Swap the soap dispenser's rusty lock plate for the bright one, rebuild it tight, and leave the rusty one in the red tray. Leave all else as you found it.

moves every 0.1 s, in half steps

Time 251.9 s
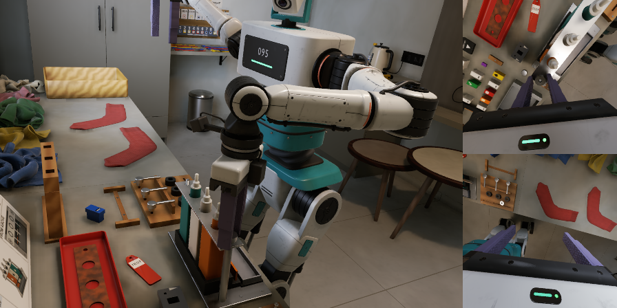C524 R449546568500600500447500585128e458508636 L508609399500600500538500593037e581544417

hold
hold
hold
hold
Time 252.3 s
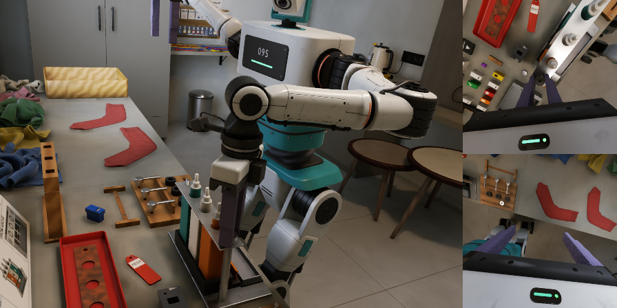C524 R449546568500600500447500585128e458508636 L508609399500600500538500592025e581544417

hold
L500500498500508500500
L500500498500546500500
L500500498500588500500
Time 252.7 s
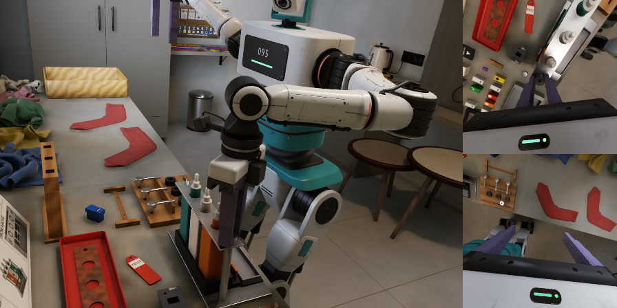C524 R449546568500600500447500585128e458508636 L508609400500600500552500585025e581544417

L500500498500606500500
L500500498500610500500
L500500498500612500500
L498500498500612500500
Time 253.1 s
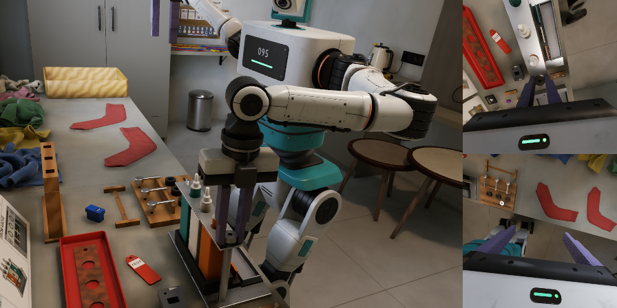C524 R449546568500600500447500585128e458508636 L508609400500600500598500519025e581545417

L498500498500610500500e502494502
L498500498498610500500
L498500498498612500500
L498500498500612500500
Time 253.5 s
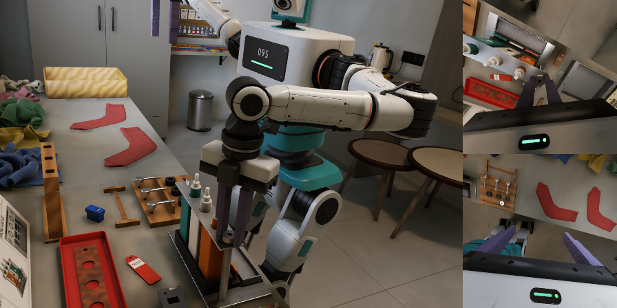C524 R449546568500600500447500585128e458509636 L508609400500600500580500440025e581545417

L498500498500612500500
L496500497498612500500
L496500497498610502500
L496500499500610502500e498496500
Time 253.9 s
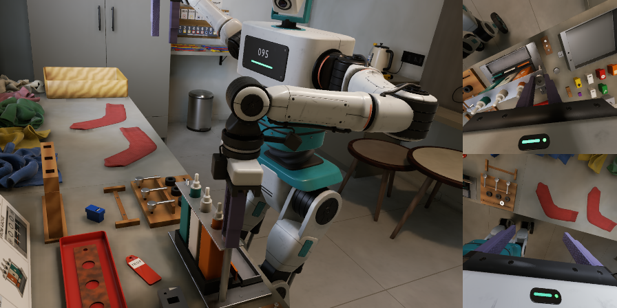C524 R449545568500600500447500585128e458509636 L508609399500600500508500400025e581545417

L496500499500612500500
L496500499498612500500
L496500499500612502500
L496500499500612500500
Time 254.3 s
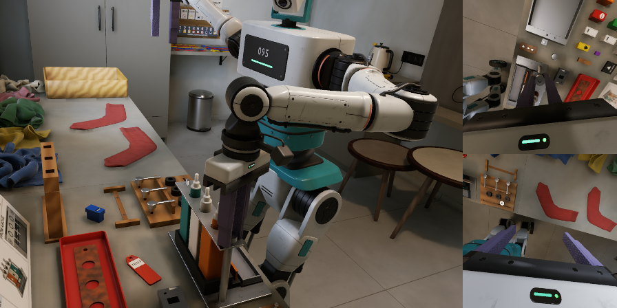C524 R449546568500600500447500585128e458508636 L508609399500600500438501421025e581545417

L498500500500612500500
Re500500498 L498500502500612502500e502494500
L498500502500610502500
L498500502500610500500
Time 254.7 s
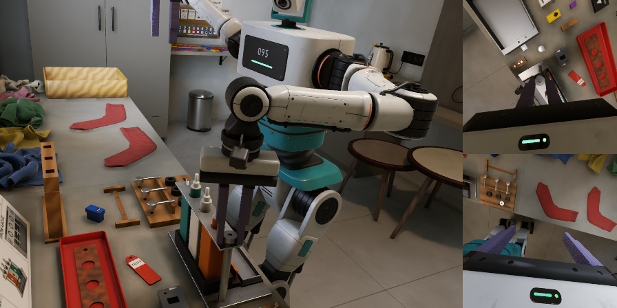C524 R449546568500600500447500585128e458509636 L508609399500600500400500505025e581545417

L498500502500610500500
L498500502500610502500
L500500500500612502500
L500500500500604500500
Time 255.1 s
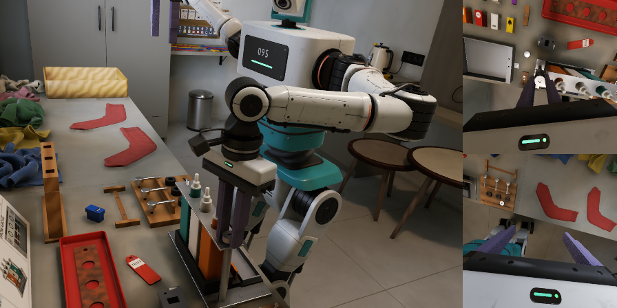C524 R449546568500600500447500585128e458508636 L508609399500600500438500578025e581545417

L500500500500562500500
L500500500500520500500
hold
hold
L500500500500500500512
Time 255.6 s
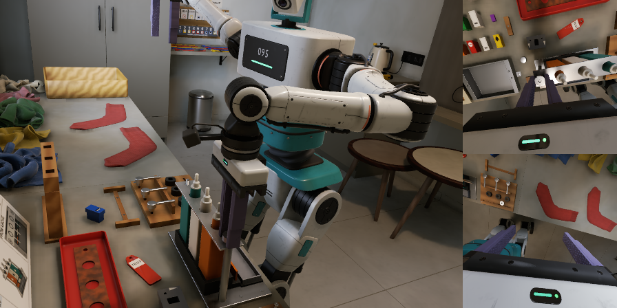C524 R449546568500600500447500585128e458508636 L508609399500600500462500592025e580546417

hold
hold
hold
hold
hold
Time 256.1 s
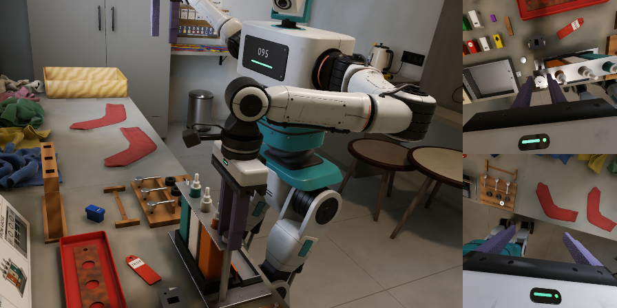C524 R449546568500600500447500585128e458508636 L508609399500600500462500592037e580546417

L500500500500476500500e502490502
L500500500500430500500
L500498500500400502500
L500500500500392500500
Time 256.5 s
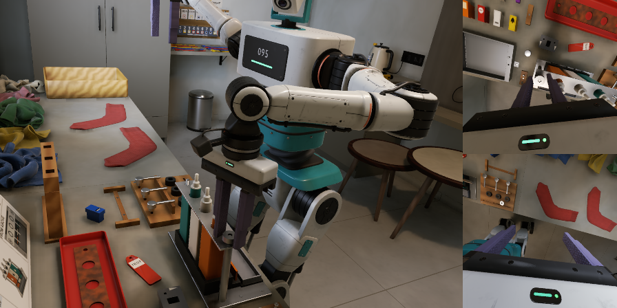C524 R449546568500600500447500585128e458509636 L508609399500600500419500558037e581545417

L500500500500390500500
L500500500500390500500
L500500500500390500500
L500500500502390502500
